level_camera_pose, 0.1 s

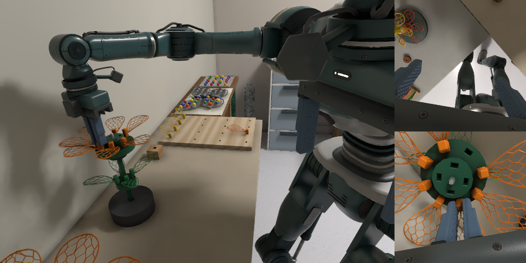R -262 276 528, 2 100 -1, 84 -2 -55, 10. L 141 174 220, 0 100 0, -29 0 96, 110. Base. Camera 518, -4 46 89, 100 9 0
R435569382502600499584498445010 L535543305500600500471500596110 B500500500

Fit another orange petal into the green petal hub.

R435570382502600499584498446007
